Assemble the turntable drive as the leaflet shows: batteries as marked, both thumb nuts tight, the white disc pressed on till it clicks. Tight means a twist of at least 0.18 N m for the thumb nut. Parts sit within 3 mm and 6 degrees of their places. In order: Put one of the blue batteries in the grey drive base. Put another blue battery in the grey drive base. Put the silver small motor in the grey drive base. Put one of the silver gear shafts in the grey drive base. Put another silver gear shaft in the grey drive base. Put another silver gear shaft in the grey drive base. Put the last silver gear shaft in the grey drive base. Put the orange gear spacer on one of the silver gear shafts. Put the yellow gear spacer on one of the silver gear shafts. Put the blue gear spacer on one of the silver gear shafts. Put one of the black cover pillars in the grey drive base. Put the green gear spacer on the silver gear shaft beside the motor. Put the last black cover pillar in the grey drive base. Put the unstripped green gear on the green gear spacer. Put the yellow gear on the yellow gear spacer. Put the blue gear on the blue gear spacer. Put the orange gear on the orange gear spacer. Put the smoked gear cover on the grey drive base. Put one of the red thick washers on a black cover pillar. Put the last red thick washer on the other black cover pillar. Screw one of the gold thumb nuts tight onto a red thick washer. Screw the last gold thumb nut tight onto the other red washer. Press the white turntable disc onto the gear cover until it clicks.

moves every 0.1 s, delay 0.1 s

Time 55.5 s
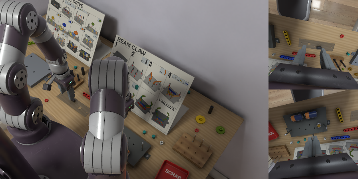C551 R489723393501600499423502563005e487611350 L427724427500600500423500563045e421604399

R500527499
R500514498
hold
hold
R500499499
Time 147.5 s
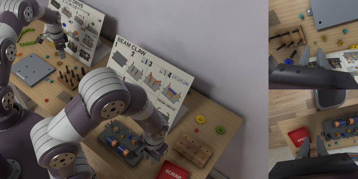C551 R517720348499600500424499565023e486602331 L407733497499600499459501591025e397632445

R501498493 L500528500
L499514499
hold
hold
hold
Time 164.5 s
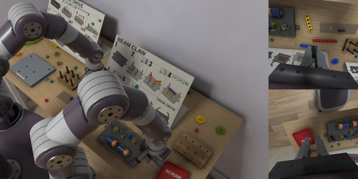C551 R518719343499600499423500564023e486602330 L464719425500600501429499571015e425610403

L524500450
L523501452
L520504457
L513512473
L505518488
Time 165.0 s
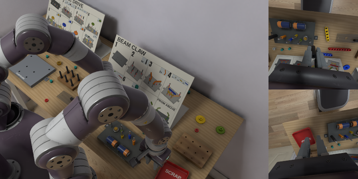C551 R518719343499600500423499564023e486602330 L476720401500600501429499571015e432611390

L500513497
hold
L499500500
hold
hold
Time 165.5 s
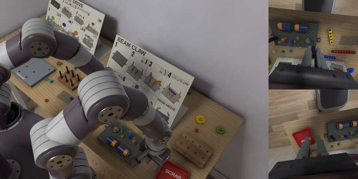C551 R518719343499600500423499564023e486602330 L477725400500600500429500571015e435614390

L499501500
L499504500
L499505500
L499505500
L499504500
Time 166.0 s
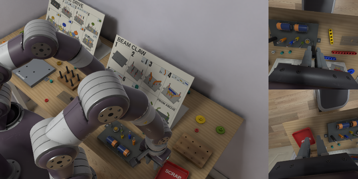C551 R518719343499600500423499564023e486602330 L477727400500600500429500571015e436615390

L499505500
L499505500
L499505500
L499499500
hold
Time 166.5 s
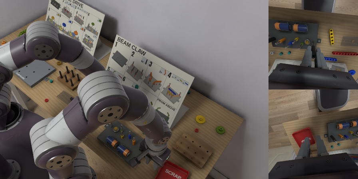C551 R518719343499600500423499564023e486602330 L477729400500600500429500571015e437616390

hold
hold
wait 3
L499500500500497500500
L498500500500491500500
L498501500500487500500
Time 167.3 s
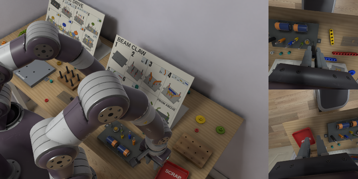C551 R518719343499600500423499564023e486602330 L477729400500600500428500570015e437616390

L498501499500487500500
L499500499501494500500
L499499499500504500500
L500499499500511500500
L500499499500514500500
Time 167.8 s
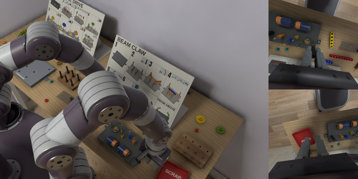C551 R518719343499600500423499564023e486602330 L477729400500600500420500560015e437616390

L500499500500514499500
L500499500499514499500
L500499501500510500500
L499499501
L499499501500498499500
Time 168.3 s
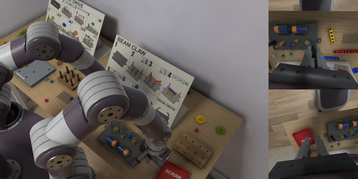C551 R518719343499600500423499564023e486602330 L477729400499600500436500577015e437617390

L498499501500491499500
L498500500500491500500
L499503499501495500500
L499505499
L499505499
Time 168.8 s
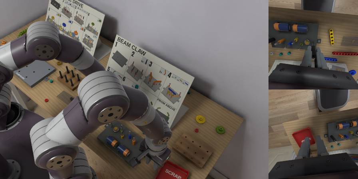C551 R518719343499600500423499564023e486602330 L477730400500600500430500571015e437617390

L499504500
L499505500
L499505500
L499505500
L499505500
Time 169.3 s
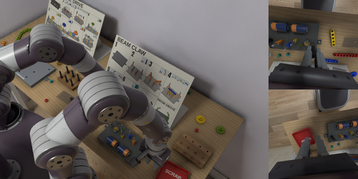C551 R518719343499600500423499564023e486602330 L477733400500600501430499571015e439619390

L499505500
L499504500
L499504500
L499505500
L499505500
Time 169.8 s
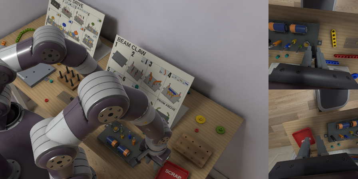C551 R518719343499600500423499564023e486602330 L477736400500600501430499571015e440621391

L499505500
L499505499
L499505499
L499505500
L499505500
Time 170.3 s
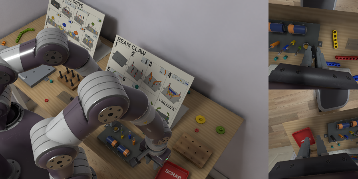C551 R518719343499600500423499564023e486602330 L477739400500600501430499571015e442623391

L499505500
L499505500
L499505500
L499505500
L499505499
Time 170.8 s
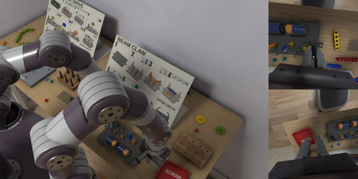C551 R518719343499600500423499564023e486602330 L477742400500600501430499571015e443625391

L499503499
L499501500
hold
hold
L499500500500500500515
L499500500500500500508
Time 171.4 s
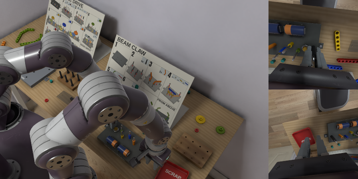C551 R518719343499600500423499564023e486602330 L477743400500600501430499571015e444626392

hold
hold
L498493500
L498481500
L498467500
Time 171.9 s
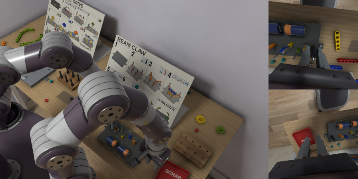C551 R518719343499600500423499564023e486602330 L477743400500600501430499571023e443626392

L496455501
L487453506
L473459514499499500500
L461472521499498500500
L452485525500498501500
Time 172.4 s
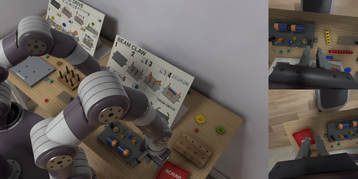C551 R518719343499600500423499564023e486602330 L472723403501600500429500571023e431611391

L449495526500498501500
L448498526500498501500
L447499526500498501500
L448498526501498501500
L447498526501498501500
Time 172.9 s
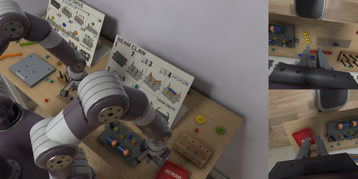C551 R518719343499600500423499564023e486602330 L446719416501600500427501568023e414603396

L448499526501498501500
L448499526500497501500
L448499527
L448499526501498502500
L450499525501498502500
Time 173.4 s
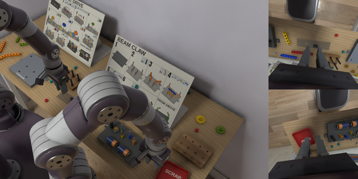C551 R518719343499600500423499564023e486602330 L420718430502600499424502565023e400601402

L456499522501498502500
L466499517
L479499510501499501500
L490499505
hold
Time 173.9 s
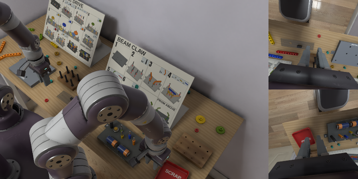C551 R518719344499600500423499564023e486602330 L400718440501600500423501563023e391601406

hold
L499500499
B504499500
B514497500
B528494500
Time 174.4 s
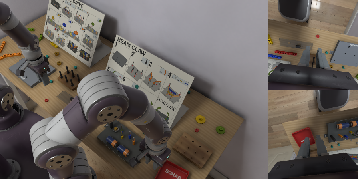C551 R518719344499600500423500564023e486602330 L399718440500600500422500563023e392601407

B541490500
B552488500
B558487500
B557487500
B554487500
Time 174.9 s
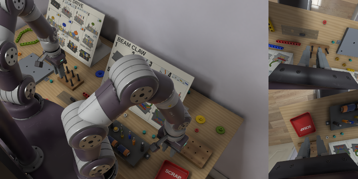C551 R536719358499600500423499564023e504602344 L418718454500600500422500563023e409601421

B545489500
B534492500
B519496500
hold
hold
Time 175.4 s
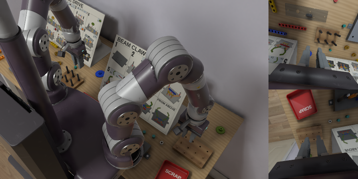C551 R554719371498600499423499564023e520602357 L435718468500600500422500563023e426601433

hold
hold
hold
hold
hold
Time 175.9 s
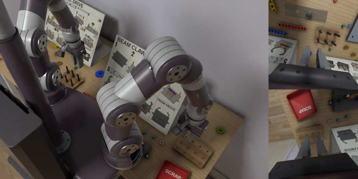C551 R553719371499600499423499564023e521602357 L434718467500600500422500563023e426601434

hold
R510501506500499500506
R522502513
R535504521500498500500
R543505526500497499500
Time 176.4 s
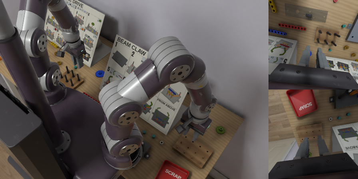C551 R557719373499600499422499563029e524603359 L434718467500600500422500563023e426601434

R548506529501497499500
R549505529501497499500
R548505529501496499500
R548506529500496499500
R547511528500497499500
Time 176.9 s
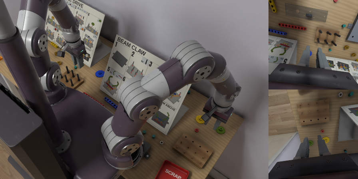C551 R581722388499600499419499558029e540614368 L434718467500600500422500563023e426601434

R543519526501497499500
R530532518
R516543509501499498500
R505540502
R500529500
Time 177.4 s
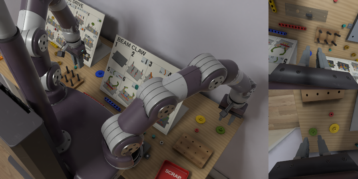C551 R600736399498600499416499555029e553633376 L434718467500600500422500563023e426601434

R499515500
hold
hold
hold
hold
hold
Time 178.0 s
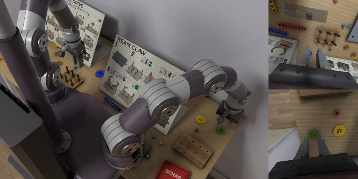C551 R600744399500600500416500555029e555639377 L434718467500600500422500563023e426601434

hold
R499498500
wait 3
R500506499
R500513499500500500496
R500517500
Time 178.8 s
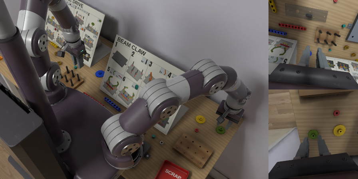C551 R600745399500600500416500555029e555639377 L434718467500600500422500563023e426601434

R499517500
R499513499
R499509499
R499505499
hold
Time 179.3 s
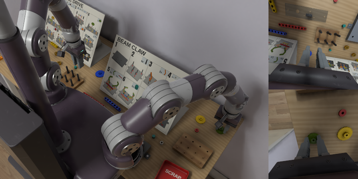C551 R600753399500600499416500555025e557645378 L434718467500600500422500563023e426601434

hold
R499498500500500500475
hold
hold
hold
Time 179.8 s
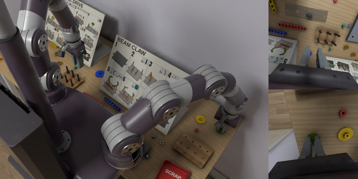C551 R600753399500600499416500555013e557645378 L434718467500600500422500563023e426601434

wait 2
R499489499
R499477499
R499463500
R499455500
R494451498
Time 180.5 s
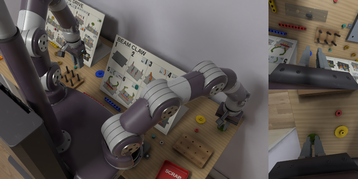C551 R600745399500600500416500555014e555639377 L434718467500600500422500563023e426601434

R487453495
R473462491
R460476488
R453490485
R450498484
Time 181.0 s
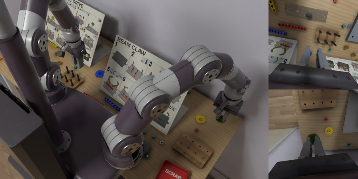C551 R590725396501600500416501555014e544620372 L434718467500600500422500563023e426601434

R449502484
R449502484
R450502483
R450502483
R451502484
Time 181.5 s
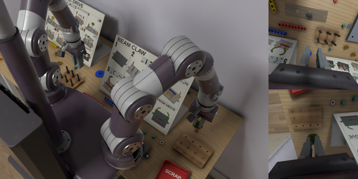C551 R564725388501600500416501555014e531610368 L434718467500600500422500563023e426601434

R454502485
R464502488
R475501492
R486501496
R495500498
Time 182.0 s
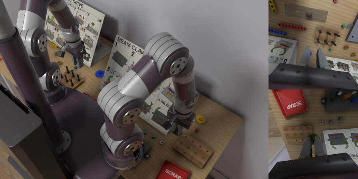C551 R544726382500600500416500555014e520605365 L434718467500600500422500563023e426601434

hold
hold
hold
B496505500
B489515500
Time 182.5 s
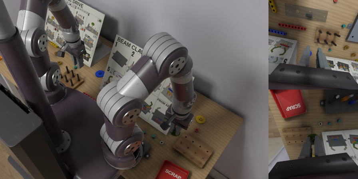C551 R543726381500600499416500555014e520605365 L434718467500600500422500563023e426601434

B481525500
B473534500
B467542500
B463547499
B461551499
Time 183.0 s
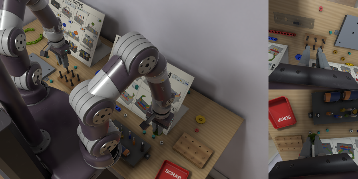C551 R522726381500600500416500555014e502605365 L413718468500600500422500563023e408601434

B460552499
B461550500
B464546500
B469540500
B475532500
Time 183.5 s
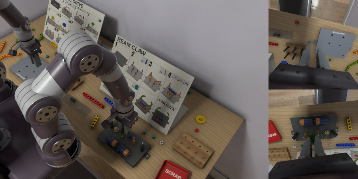C551 R489726382500600499416500555014e469605366 L381718469501600500423500563023e376601435

B483522500
B491512500
hold
hold
hold
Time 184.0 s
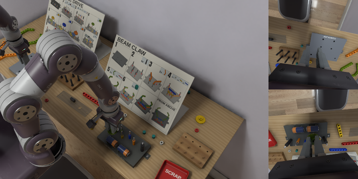C551 R479726382500600500416500555014e457605366 L371718469500600500423500563023e363601435

hold
hold
hold
hold
R501500501
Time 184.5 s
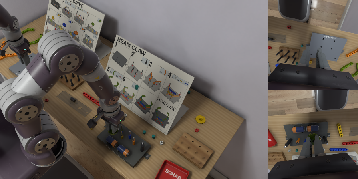C551 R479726383500600499416500555014e457605366 L371718469500600500423500563023e363601435

R506499508
R512499516
R518502523
R520506525
R514512518
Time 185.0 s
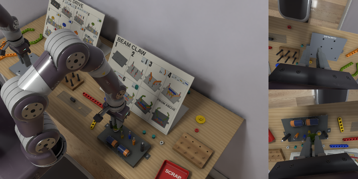C551 R485727390499600499416500555014e459607370 L371718469500600500423500563023e363601435

R506515507
R501510500
R499503499
hold
hold
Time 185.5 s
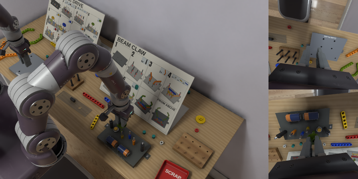C551 R488732393500600499416500555014e464612374 L371718469500600500423500563023e363601435

hold
R500501499
R499504499
R499505499
R499505499
R500505500
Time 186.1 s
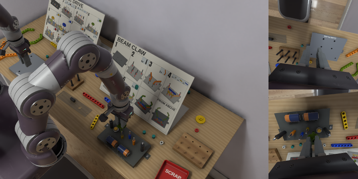C551 R488733393500600499416500555014e465613375 L371718469500600500423500563023e363601435

R500505500
R500505499
R499505499
R499504499
R500504500
